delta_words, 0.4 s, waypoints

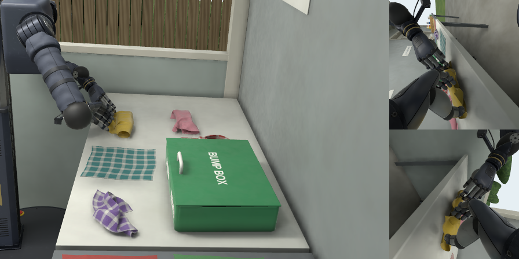R -305 798 1844, 75 66 5, -6 0 100, 50, tips 15 14 124, 21 80 126, 4 80 125, -13 80 121, -27 80 109. L -316 797 1998, 76 65 8, -10 0 99, 59, tips 15 -10 124, 21 -84 125, 4 -84 125, -12 -83 122, -27 -86 110. Base. Camera 832, 3 39 92, 100 -8 0

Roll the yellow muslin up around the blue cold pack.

R right 9 up 22 near 11 cw 4 tipleft 11 open 1t500499500i500501500m500501500r500501500l499503500 L up 21 away 1 tipnear 2 ccw 5 tipleft 9 open 3t500502500i500499500m500499500r500498500l500498499 B500500500
